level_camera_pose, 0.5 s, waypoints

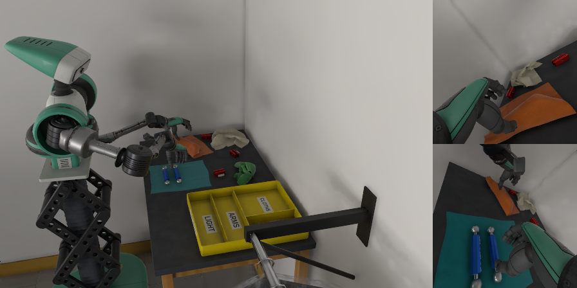R -222 989 1683, -1 100 0, 41 0 91, 45, tips 15 17 124, 21 77 125, 4 77 125, -12 77 121, -27 80 109. L -198 973 1970, 34 90 27, -71 43 -56, 66, tips 15 -8 125, 21 -88 126, 5 -89 125, -12 -87 122, -27 -89 109. Base. Camera 1069, -1 47 88, 100 3 0
R445747671499600500541500591045t500500500i500500500m500500500r500500500l500500500 L450743743534590527429543444066t500500500i500500500m500500500r500500500l500500500 B500500500

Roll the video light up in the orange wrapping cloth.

L455756744531590532437544437062i500502500m500503500r500501500
